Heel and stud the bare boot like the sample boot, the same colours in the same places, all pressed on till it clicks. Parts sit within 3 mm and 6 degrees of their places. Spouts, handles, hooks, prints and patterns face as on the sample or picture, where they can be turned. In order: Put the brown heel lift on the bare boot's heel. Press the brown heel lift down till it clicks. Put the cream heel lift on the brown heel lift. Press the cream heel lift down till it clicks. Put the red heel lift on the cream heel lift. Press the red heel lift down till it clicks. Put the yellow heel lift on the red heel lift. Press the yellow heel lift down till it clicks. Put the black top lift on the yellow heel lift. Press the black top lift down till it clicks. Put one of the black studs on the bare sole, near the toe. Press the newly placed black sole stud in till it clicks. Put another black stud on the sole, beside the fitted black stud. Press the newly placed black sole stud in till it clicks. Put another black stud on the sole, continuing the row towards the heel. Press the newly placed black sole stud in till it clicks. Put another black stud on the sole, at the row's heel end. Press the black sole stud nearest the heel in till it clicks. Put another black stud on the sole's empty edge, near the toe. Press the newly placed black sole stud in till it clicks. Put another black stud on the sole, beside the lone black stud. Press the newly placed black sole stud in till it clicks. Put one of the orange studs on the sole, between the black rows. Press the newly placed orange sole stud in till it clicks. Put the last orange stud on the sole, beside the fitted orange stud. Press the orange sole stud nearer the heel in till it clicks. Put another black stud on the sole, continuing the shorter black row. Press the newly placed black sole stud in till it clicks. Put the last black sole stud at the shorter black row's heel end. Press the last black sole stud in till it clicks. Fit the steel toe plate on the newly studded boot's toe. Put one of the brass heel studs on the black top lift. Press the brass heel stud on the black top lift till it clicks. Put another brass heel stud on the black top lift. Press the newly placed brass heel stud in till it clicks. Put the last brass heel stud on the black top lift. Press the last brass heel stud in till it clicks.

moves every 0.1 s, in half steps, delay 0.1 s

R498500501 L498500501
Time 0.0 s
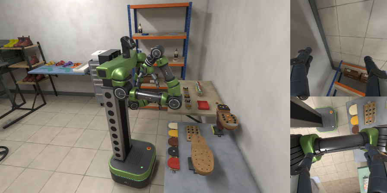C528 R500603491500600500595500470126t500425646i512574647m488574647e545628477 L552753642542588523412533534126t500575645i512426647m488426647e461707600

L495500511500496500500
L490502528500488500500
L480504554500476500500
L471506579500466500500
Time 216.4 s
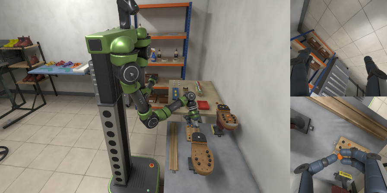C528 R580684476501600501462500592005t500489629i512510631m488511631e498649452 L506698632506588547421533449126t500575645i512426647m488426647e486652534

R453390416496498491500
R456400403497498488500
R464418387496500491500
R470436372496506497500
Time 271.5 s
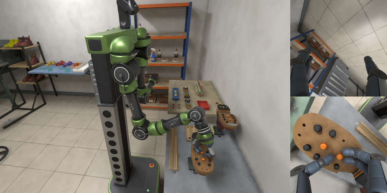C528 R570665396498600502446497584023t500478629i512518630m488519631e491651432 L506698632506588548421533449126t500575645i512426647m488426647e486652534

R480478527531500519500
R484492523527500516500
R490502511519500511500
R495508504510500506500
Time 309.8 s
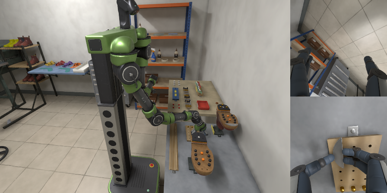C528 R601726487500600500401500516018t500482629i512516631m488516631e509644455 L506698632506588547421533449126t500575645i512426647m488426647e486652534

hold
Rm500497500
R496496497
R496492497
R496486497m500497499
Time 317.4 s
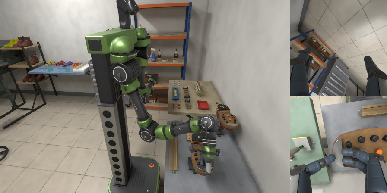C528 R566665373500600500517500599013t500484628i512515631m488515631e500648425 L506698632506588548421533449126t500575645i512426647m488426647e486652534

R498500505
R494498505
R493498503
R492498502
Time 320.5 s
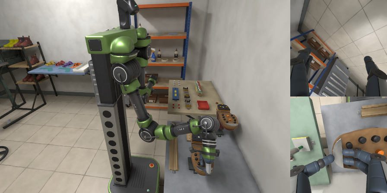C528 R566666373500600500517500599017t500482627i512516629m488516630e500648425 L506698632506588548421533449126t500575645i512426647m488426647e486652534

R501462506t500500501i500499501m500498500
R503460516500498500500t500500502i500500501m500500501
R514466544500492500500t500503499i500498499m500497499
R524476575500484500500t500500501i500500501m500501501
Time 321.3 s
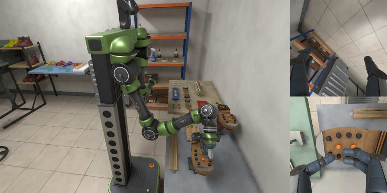C528 R573657391500600500505500600017t500483629i512516631m488516631e504648430 L506698632506588548421533449126t500575645i512426647m488426647e486652534

R545500632502476499500
R545500632502476499500
R545500632502474499500
R545500632502474499500
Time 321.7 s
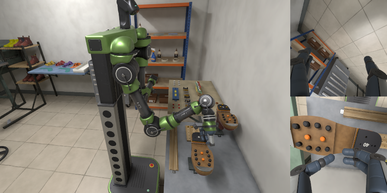C528 R580657412500600499491501600017t500483630i512516631m488517631e506647437 L506698632506588548421533449126t500575645i512426647m488426647e486652534

R542504631502474499500
R538512632502476499500
R531524631502476499500
R527534631502476499500
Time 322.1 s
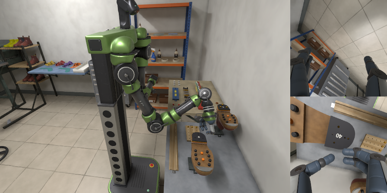C528 R588659434500600500477500597017t500483630i512516631m488517631e509646444 L506698632506588548421533449126t500575645i512426647m488426647e486652534

R518548627500476500500
R512558623500476500500
R503568618502474499500
R497576614502474499500
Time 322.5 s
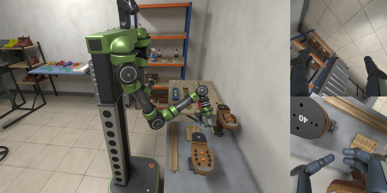C528 R591665453500600499465501594017t500483630i512516631m488517631e509645449 L506698632506588548421533449126t500575645i512426647m488426647e486652534

R493582612502474499500
R492584610502476499500
R494584609502476499500
R494582609502476499500
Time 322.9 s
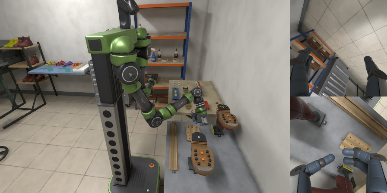C528 R591678472500600499452501587017t500483630i512516631m488517631e506646454 L506698632506588547421533449126t500575645i512426647m488426647e486652534

R492582610502476499500
R492582610502476499500
R492584610502476499500
R492582610502474499500
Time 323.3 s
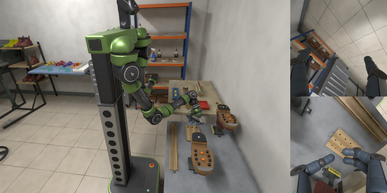C528 R590694493500600499439500579017t500483630i512516631m488517631e507644462 L506698632506588547421533449126t500575645i512426647m488426647e486652534

R491582608502474499500
R492580604502476499500
R493576592502478499500
R494570580502480499500
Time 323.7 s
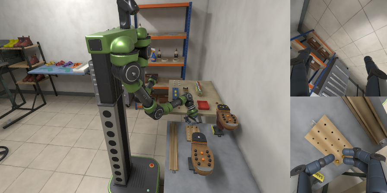C528 R589708511500600499428500569017t500483630i512516631m488517631e511639471 L506698632506588547421533449126t500575645i512426647m488426647e486652534

R495562560502484499500
R496556544502488499500
R498544523502492499500
R496534511
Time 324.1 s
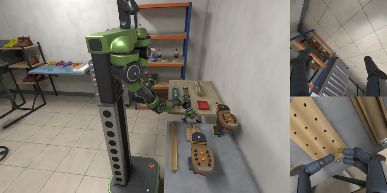C528 R589719521500600499422500563017t500483630i512516631m488517631e515633478 L506698632506588547421533449126t500575645i512426647m488426647e486652534

hold
R497508499
hold
hold
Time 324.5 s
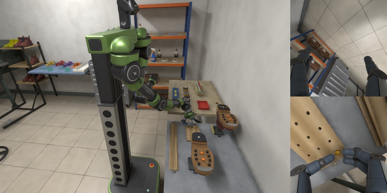C528 R588723522500600500421500561017t500483630i512516631m488517631e516632479 L506698632506588547421533449126t500575645i512426647m488426647e486652534

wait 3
R499498498
hold
hold
R502504495
R503512492
R503516492
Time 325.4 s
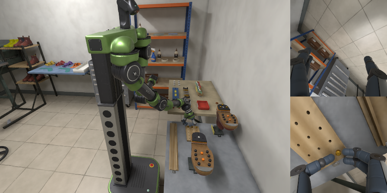C528 R589723522500600500421500562017t500483630i512516631m488517631e516632479 L506698632506588547421533449126t500575645i512426647m488426647e486652534

R500516496t500504500i500496500m500496500
R498514496t500505500i500495500m500495500
R499512498t500505500i500495500m500495500
Rt500505500i500495500m500495500
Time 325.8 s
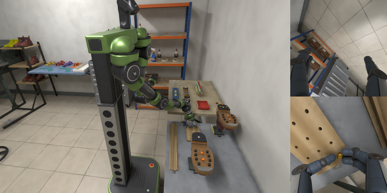C528 R590726521500600500421500561009t500487629i512512631m488513631e519630481 L506698632506588547421533449126t500575645i512426647m488426647e486652534

Rt500505500i500495500m500495500
Ri500500499m500495500
Rt500500499i500498499m500499499
Rt500500499i500497498m500499498
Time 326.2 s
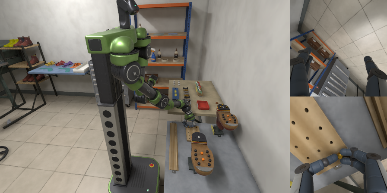C528 R590726521500600500421500562004t500490629i512512631m488510631e519629481 L506698632506588547421533449126t500575645i512426647m488426647e486652534

hold
Rt500502500m500498499
hold
hold
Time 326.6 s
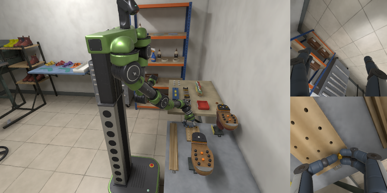C528 R590726521500600500421500562004t500489628i512511631m488510630e519629481 L506698632506588547421533449126t500575645i512426647m488426647e486652534

R496496497
R495490498
R495486498
R496482500
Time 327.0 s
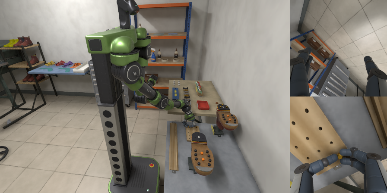C528 R589725521500600500421500562004t500489629i512511631m488510630e518631480 L506698632506588547421533449126t500575645i512426647m488426647e486652534

R493486503
R489492505
R489502505
R492506502i500498499
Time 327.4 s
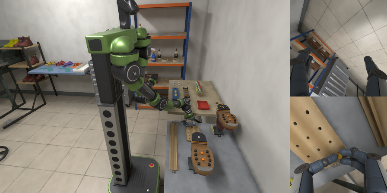C528 R588724522500600500421500562004t500489629i512511631m488510630e517632479 L506698632506588547421533449126t500575645i512426647m488426647e486652534

R497508499t500501500i500499500m500499500
R499506498t500499500i500501500m500501500
Rt500498500i500502500m500502500
hold
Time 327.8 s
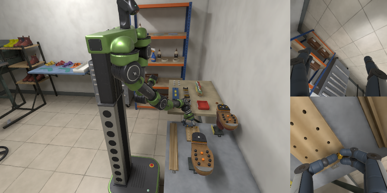C528 R588725522500600500421500561006t500488629i512511631m488511630e517631480 L506698632506588547421533449126t500575645i512426647m488426647e486652534

Ri500501500m500501500
hold
hold
R497498499t500505500i500495500m500495500
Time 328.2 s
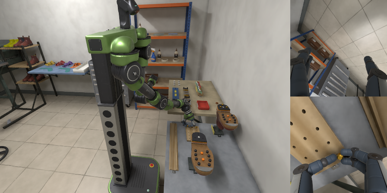C528 R588725522500600500421500562008t500487629i512512631m488512630e518631480 L506698632506588547421533449126t500575645i512426647m488426647e486652534

hold
Rt500501500i500499500m500500501
Rt500501498i500499498m500500499
hold
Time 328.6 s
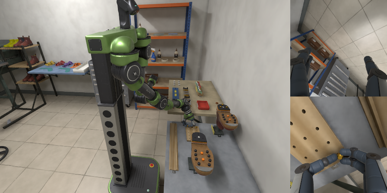C528 R588725522500600500421500562005t500489630i512511631m488510631e517631480 L506698632506588547421533449126t500575645i512426647m488426647e486652534

Rm500499498
hold
hold
R498480496
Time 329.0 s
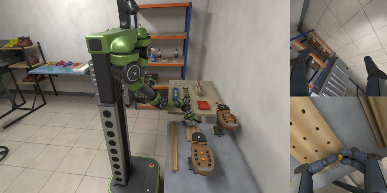C528 R588725522500600500421500562005t500489629i512511630m488510630e517631480 L506698632506588547421533449126t500575645i512426647m488426647e486652534

R498462492
R497438470500502500500
R492422446500504500500
R489410421500508500500
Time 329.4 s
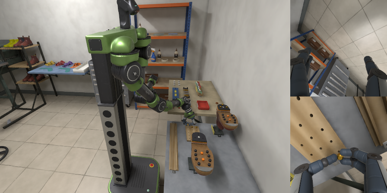C528 R588717519500600500422500562005t500489629i512511630m488510630e512637474 L506698632506588547421533449126t500575645i512426647m488426647e486652534

R489402406500508500500
R490400394500510500500
R489402392500508500500
R488402391498510501500
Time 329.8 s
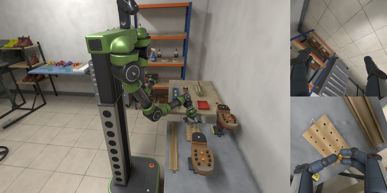C528 R587701503501600501425500566005t500489629i512511630m488510630e504645462 L506698632506588547421533449126t500575645i512426647m488426647e486652534

R488402391498508501500
R490402390498510501500
R490404390498508501500
R491404392498510501500
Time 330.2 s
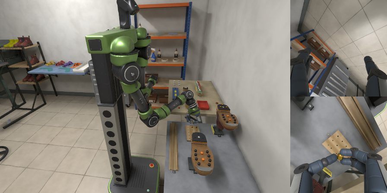C528 R585685485500600500428500570005t500489629i512511630m488510630e500648455 L506698632506588547421533449126t500575645i512426647m488426647e486652534

R491404392498508501500
R490406390500510500500
R490410385500508500500
R489420379498510501500
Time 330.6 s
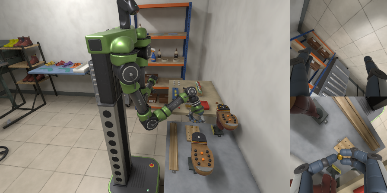C528 R584670467500600501432500573005t500489629i512511630m488510630e499649450 L506698632506588547421533449126t500575645i512426647m488426647e486652534

R489430375498508501500
R487448369498510501500
R488464366498508501500
R487482375500508500500
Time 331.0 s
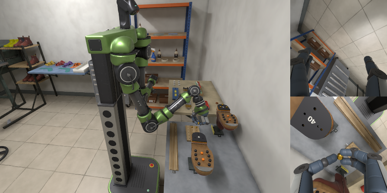C528 R583660446500600500436500577005t500489629i512511630m488510630e499649444 L506698632506588547421533449126t500575645i512426647m488426647e486652534

R488494386500506500500
R490506405499506498500
R493512424497506499500
R495518452
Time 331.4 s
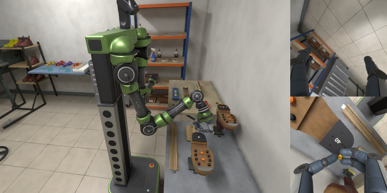C528 R581660429500600501439500579005t500489629i512511630m488510630e497650440 L506698632506588548421533449126t500575645i512426647m488426647e486652534

R497522475
R497518493
R497512499
hold
